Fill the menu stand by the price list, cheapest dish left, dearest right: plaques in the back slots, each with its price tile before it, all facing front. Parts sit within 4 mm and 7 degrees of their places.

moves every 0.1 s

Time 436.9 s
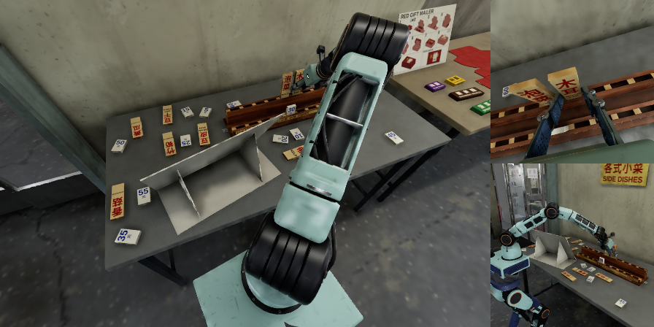C553 R563637457478577560594500535047e552543340

R502496497
R503492492
R505488486
R503484482
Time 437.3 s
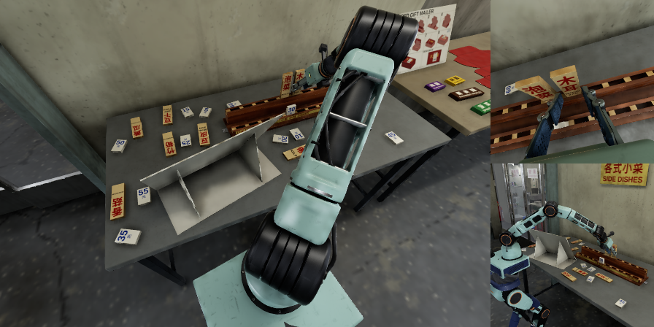C553 R564635454478577560594500535047e553540337

R496482479
R480480475499499498500
R464479470499498497500
R452479466498498496512
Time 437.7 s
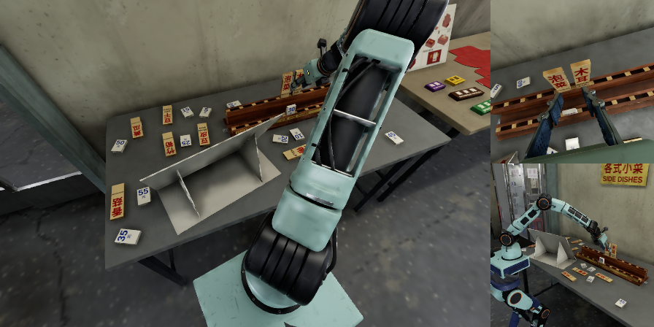C553 R556625442479577560593498536047e548527328

R448483464497498495500
R446487464496498495500
R446490464494498495500
R447491464492498494500
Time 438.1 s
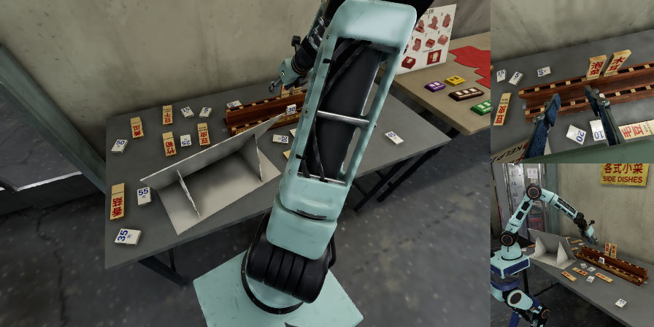C553 R534619427483582555592493538059e532513316

R446493465491499494500
R446495464490499494500
R446497463489497493500
R446498463489496493500
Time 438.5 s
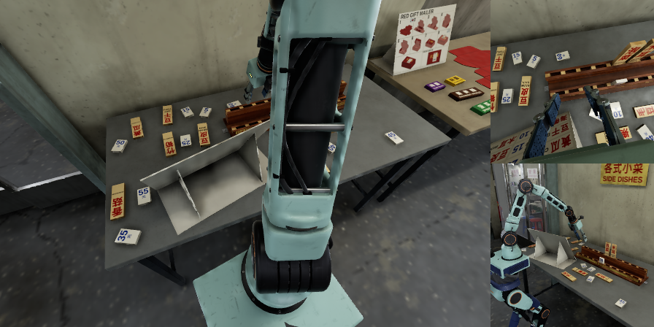C553 R510616411490589544590489542059e516507306

R446500463489495492500
R446501462488494492500
R447502462488493492500
R447502462488492492500
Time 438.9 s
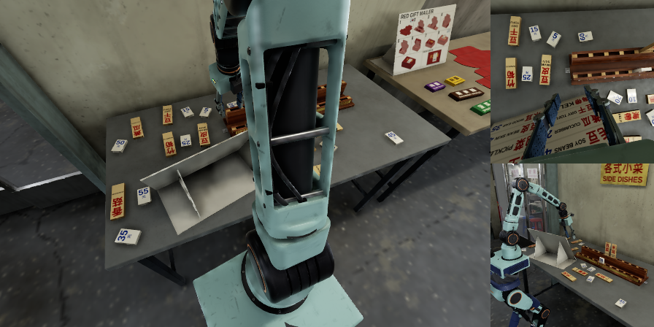C553 R487616395498596528585487552059e506506301

R447504460488491491500
R449506461488491491500
R449507460488490491500
R449507458488489490500
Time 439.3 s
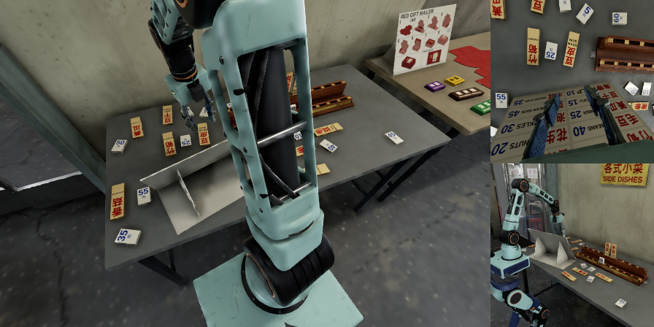C553 R465618378508599512575486565059e497508302

R450508458489488490500
R451510457489488490500e465515506
R453512457489488490500
R454513455490487489500
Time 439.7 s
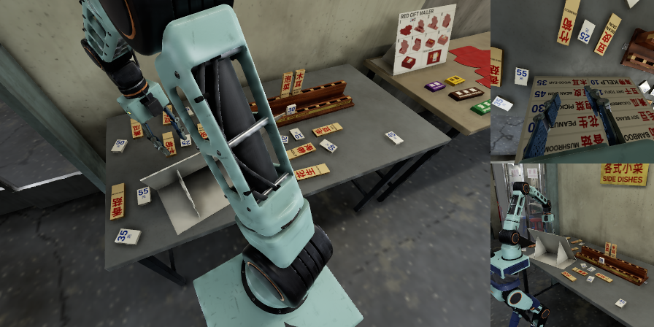C553 R446622362521598500562487578059e482514305

R457515455490487489500
R457516453490487488500
R459518453491486488500
R462520452491486488500
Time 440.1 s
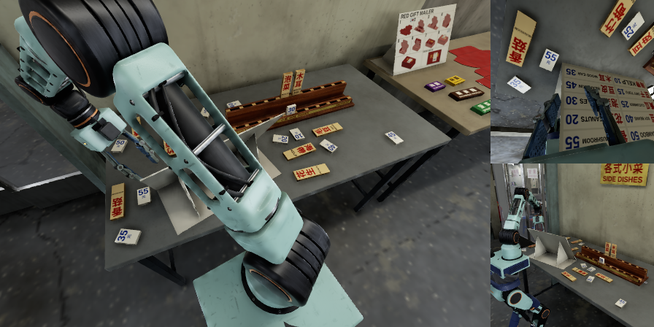C553 R427628343539592492543490590059e464526306

R465522451492486488500
R468525450493486489500
R472529449493486489500
R478532452494489491500
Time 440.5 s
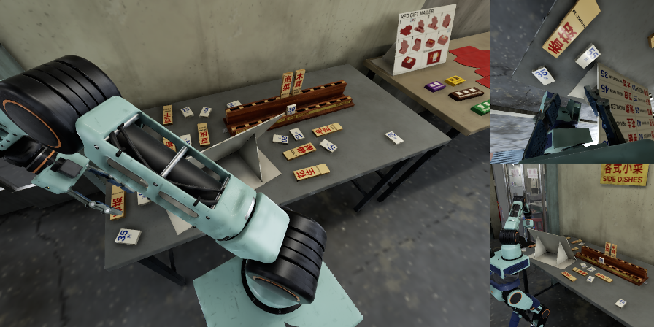C553 R411639319559581492519496598059e446545302

R484536456496493494500
R491533466497496497500
R496525481498499500500
R498516492
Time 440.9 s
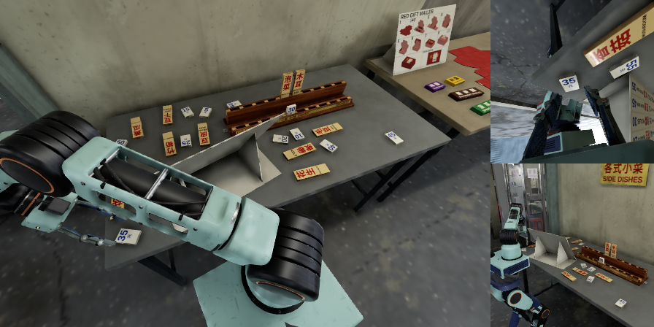C553 R406653304564576493511499599059e437557296

R500508498
R500504499
hold
hold
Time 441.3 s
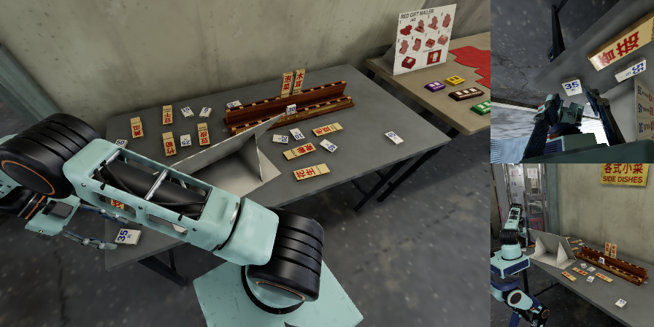C553 R406655303564577493512500599059e437558296

hold
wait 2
R500508502
R500515504500501499500
R500515503
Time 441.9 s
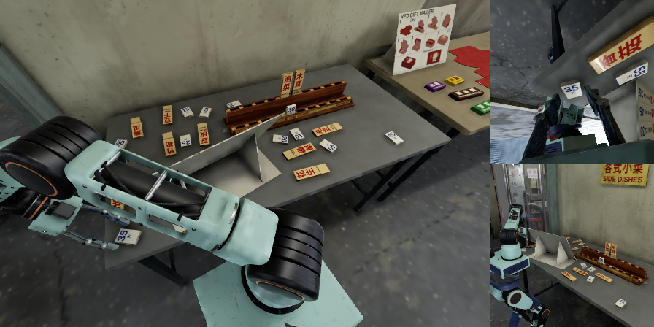C553 R406658304564577492512500599059e436561297

R499509501
hold
hold
R500500500500500501471
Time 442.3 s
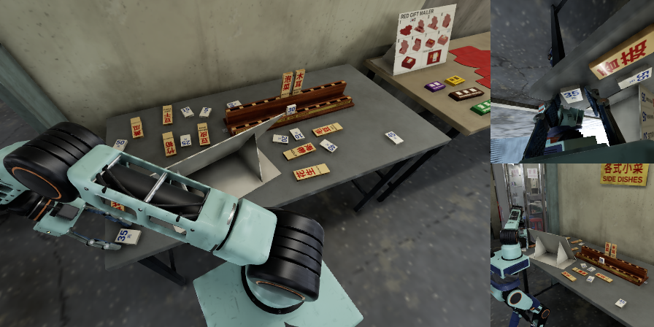C553 R406661304564576492513500599059e435563297

hold
R500500500500500500500
hold
hold
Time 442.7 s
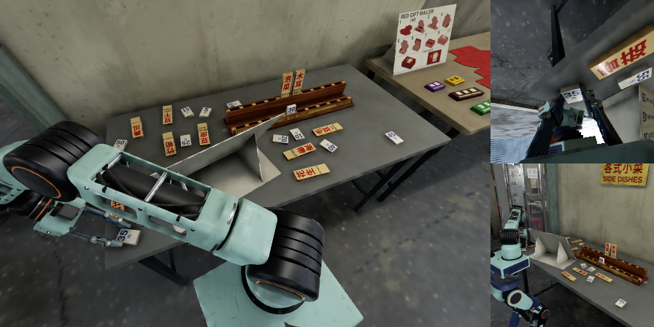C553 R406661304564577492513500599041e435562297

hold
hold
hold
R500497500
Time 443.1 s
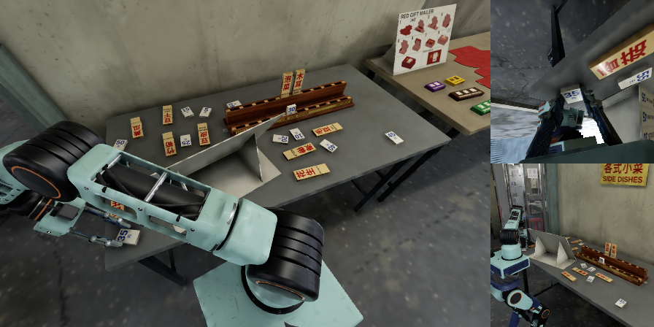C553 R406661304564577492512500599041e435562297

R500491500
R500478501
R501466502
R504451505500500501500
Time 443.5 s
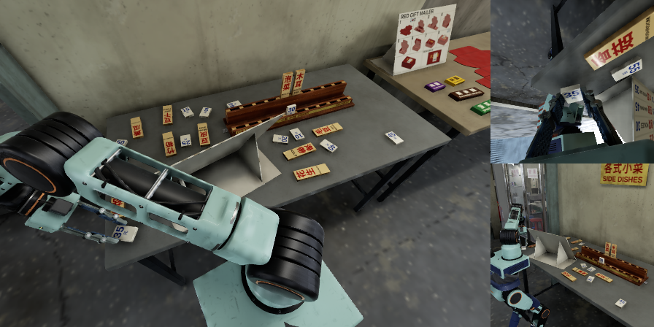C553 R406654305564577492512500599041e438556297

R507441509500501502500
R512436516500502503500
R516439522500503505500
R520444527501505507500
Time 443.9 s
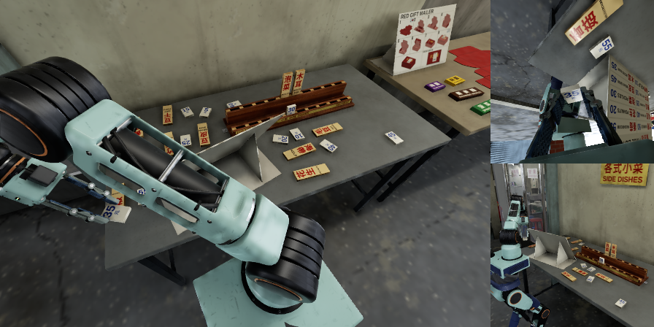C553 R410626311558581491515500599041e449537298

R524449531502507509500
R528455535502509512500
R531459538503511514500
R535464540504513515500
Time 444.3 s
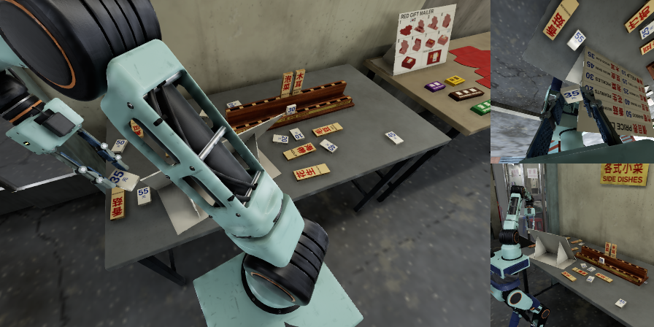C553 R422606326541590487528501596041e470518300

R536470541505513516500
R539476543506514516500
R542479545508515517500
R544483544509515516500
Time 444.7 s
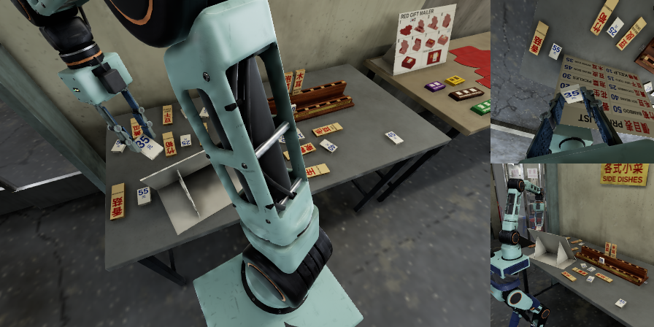C553 R439595344515598490547502588041e493506294

R547486544509516516500
R549490544509516515500
R550493543510515513500
R550496542511514511500
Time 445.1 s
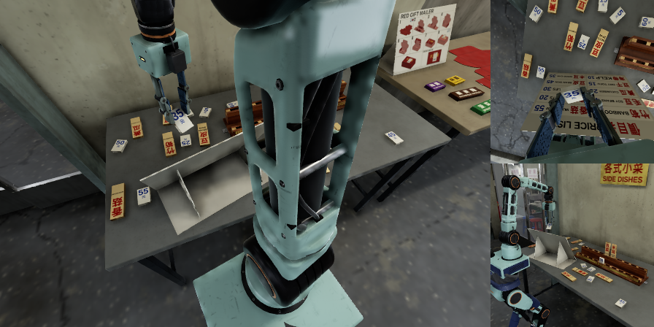C553 R458591361493600501564504577041e509501286

R552497541511514510500
R553499539510513510500
R555502539510513509500
R555504537510512507500
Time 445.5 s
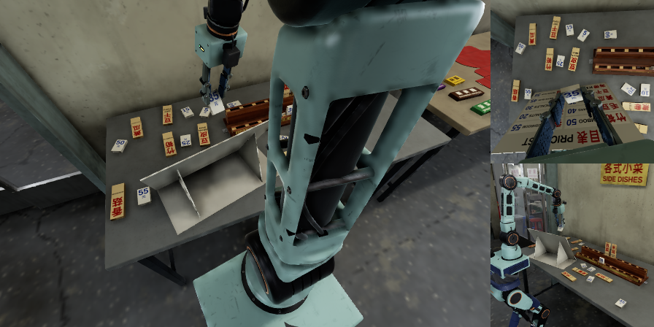C553 R484590380478595521579505561041e515500282

R555505536509512506500
R557507535509511506500
R556509534508510505500
R557511534508510504500
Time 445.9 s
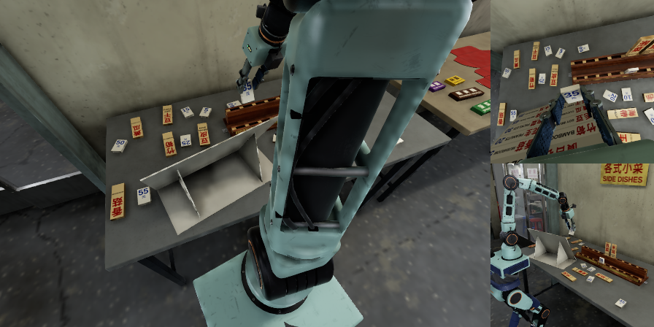C553 R505593393474590535587506549041e517501286

R557513534507509503500
R557515533506508503500
R556517533506507503500
R555519533506506502500
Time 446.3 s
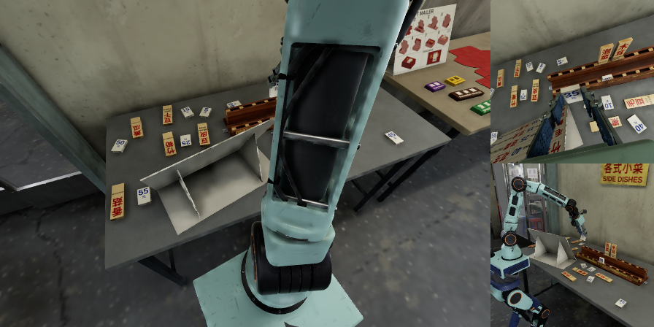C553 R533599409474584547592507538041e520505301

R553522533505506502500
R550525534504505502500
R548529535503503501500
R543535536503501501500
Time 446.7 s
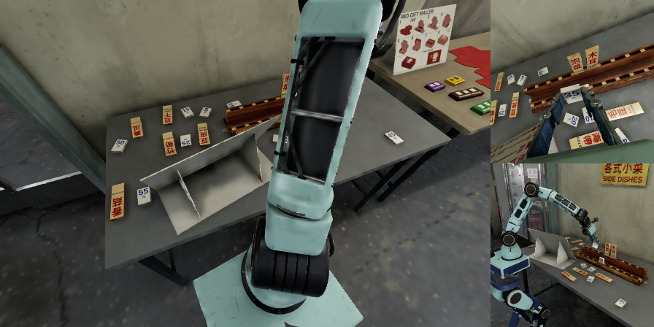C553 R553608421476581553594507532041e529515320

R537540536
R527545534502499501500e523540540
R517547531
R507542524501499500500
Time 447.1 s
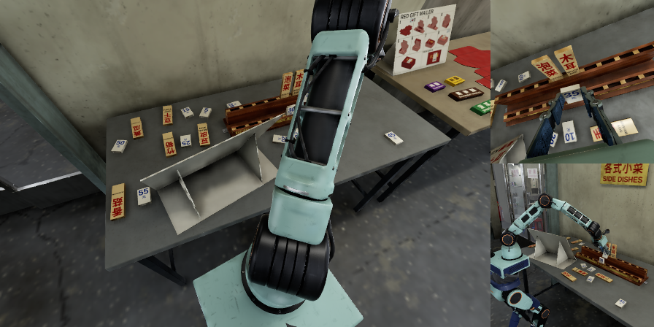C553 R569629437474580554594508533041e540532337

R500532516
R497519509
R497510504
R498503501
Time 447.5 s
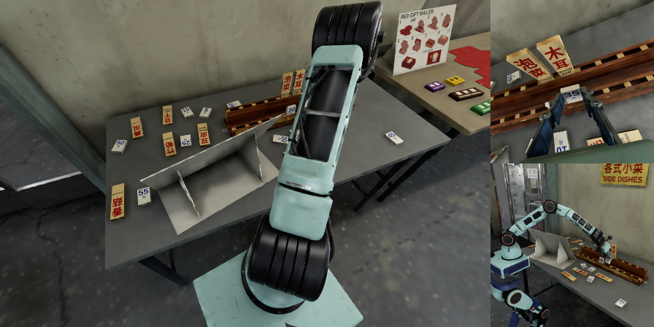C553 R570639441474579555594508533041e542539342

hold
hold
hold
hold
R498507501
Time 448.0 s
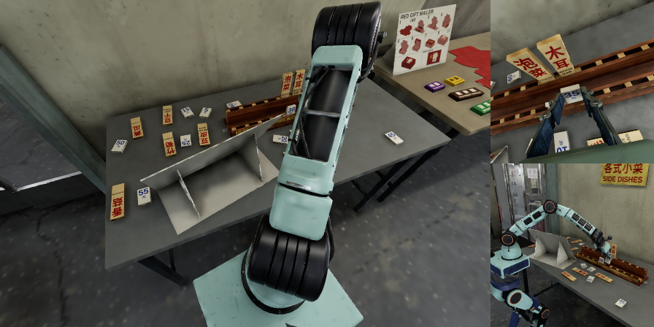C553 R569639442474579555594508533041e542539342

R498513502499500500500
R499515502
R500511501
R501507503
